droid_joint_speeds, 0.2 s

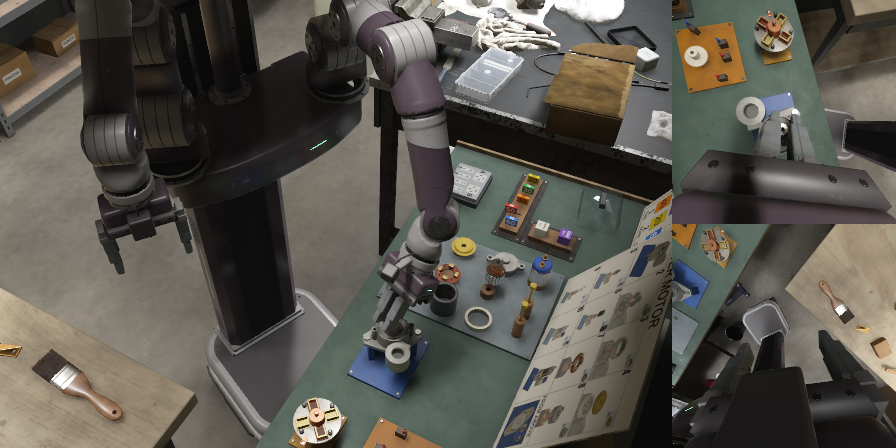R joints 33 -2 4 128 0 49 -17, 284 -333 354, 0 0 -100, -26 -97 0, 94. L joints -14 47 22 84 60 34 51, 478 -26 122, 0 -50 -86, -100 0 0, 15. Torso joints 846. Base. Camera 1002 -486 1119, -56 39 -73, 60 80 -4

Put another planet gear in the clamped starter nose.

[0.00, 0.00, 0.00, 0.00, 0.00, 0.00, 0.00, 0.00, -0.01, 0.04, -0.02, -0.04, -0.01, 0.00, 0.03, 0.90, 0.000, 0.000, 0.000, 0.00]
